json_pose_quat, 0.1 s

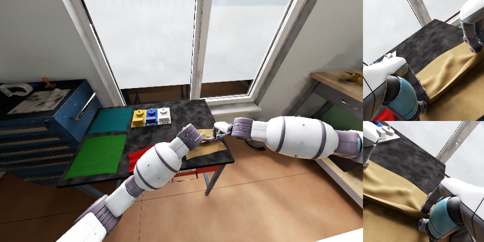R 609 -310 819, 1 0 -100, 100 -2 1, 0, tips 22 53 151, 30 72 153, 6 66 153. L 600 -124 820, -1 0 -100, -100 4 1, 0, tips 16 -48 151, 27 -62 154, 6 -69 152. Base. Head -10 45. Camera 203 -14 1426, 70 -12 -71, -17 -99 0
{"right": {"position": [0.609, -0.310, 0.819], "rotation": [0.003, 0.715, 0.699, 0.001], "gripper": 0.000, "thumb": [0.022, 0.053, 0.151], "index": [0.030, 0.072, 0.153], "middle": [0.006, 0.066, 0.153]}, "left": {"position": [0.600, -0.124, 0.820], "rotation": [0.003, 0.695, -0.719, -0.001], "gripper": 0.000, "thumb": [0.016, -0.048, 0.151], "index": [0.027, -0.062, 0.154], "middle": [0.006, -0.069, 0.152]}, "base": [0.000, 0.000, 0.000], "head": [-0.173, 0.787]}

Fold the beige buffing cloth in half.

{"right": {"position": [0.609, -0.310, 0.816], "rotation": [0.001, 0.715, 0.699, -0.001], "thumb": [0.024, 0.070, 0.143], "index": [0.029, 0.061, 0.149], "middle": [0.006, 0.061, 0.150]}, "left": {"position": [0.600, -0.122, 0.816], "rotation": [0.002, 0.695, -0.719, -0.003], "thumb": [0.024, -0.068, 0.143], "index": [0.029, -0.043, 0.146], "middle": [0.007, -0.066, 0.151]}, "head": [-0.171, 0.785]}
